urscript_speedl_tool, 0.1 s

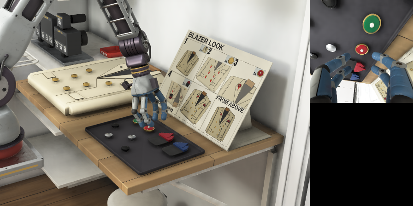R 14 693 1436, 27 94 -22, 59 2 81, 49, tips 18 -32 146, 18 33 147, -18 32 146, -18 -32 146. Camera 744, 1 40 91, 100 -3 0

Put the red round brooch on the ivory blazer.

speedl(in_tool([0.001, 0.000, 0.000, 0.00, 0.00, 0.00]), a=5)
rq_move(156)
set_thumb([0.000, 0.000, 0.000])
set_index([0.000, 0.000, 0.000])
set_middle([0.000, 0.000, 0.000])
set_ring([0.000, 0.000, 0.000])
